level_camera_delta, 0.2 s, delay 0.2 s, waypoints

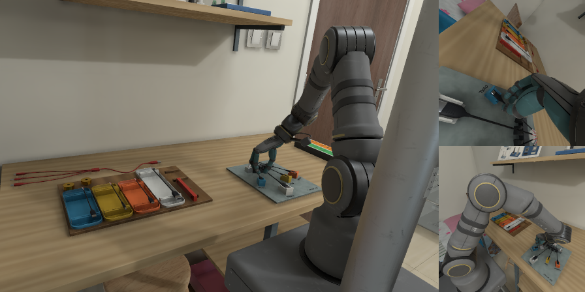R 166 365 837, 0 100 2, -100 0 -8, 10, tips 12 28 104, 20 50 105, 5 50 105. Base. Camera 409, 3 33 94, 100 -9 0

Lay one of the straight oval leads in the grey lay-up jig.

R508508482498497501501t500500500i500500500m500499500 B500500500
